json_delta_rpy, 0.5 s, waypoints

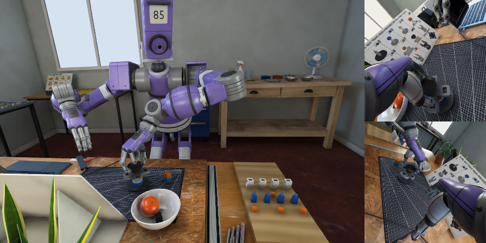R 416 -258 171, 0 -1 -100, 70 71 -1, 96, tips 15 -12 123, 21 106 124, 4 106 125, -13 107 122. L 473 -36 103, 7 -1 -100, -77 63 -6, 48, tips 15 -11 124, 24 -74 125, 6 -74 124, -10 -43 56. Base. Camera 1081 223 479, -94 -11 -32, -11 99 -4

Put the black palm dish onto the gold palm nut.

{"right": {"position": {"x": 0.1, "y": -0.2, "z": 0.1}, "rotation": {"roll": -0.1, "pitch": -0.6, "yaw": 0.2}, "thumb": {"thumb_x": -0.1, "thumb_y": 0.1, "thumb_z": 0.0}, "index": {"index_x": 0.1, "index_y": -0.1, "index_z": 0.0}, "middle": {"middle_x": -0.1, "middle_y": -0.1, "middle_z": 0.0}, "ring": {"ring_x": 0.0, "ring_y": -0.1, "ring_z": 0.0}}, "left": {"position": {"x": 0.0, "y": -0.1, "z": -6.3}, "rotation": {"roll": 0.5, "pitch": 0.3, "yaw": 0.0}, "grip": 0.54, "thumb": {"thumb_x": -0.1, "thumb_y": 2.2, "thumb_z": -0.1}, "index": {"index_x": 0.4, "index_y": -2.2, "index_z": 0.1}, "middle": {"middle_x": 0.0, "middle_y": -1.6, "middle_z": -0.1}, "ring": {"ring_x": 0.0, "ring_y": -0.1, "ring_z": 0.0}}, "base": {"forward": -0.1, "left": -0.3, "turn_left": 0.0}}
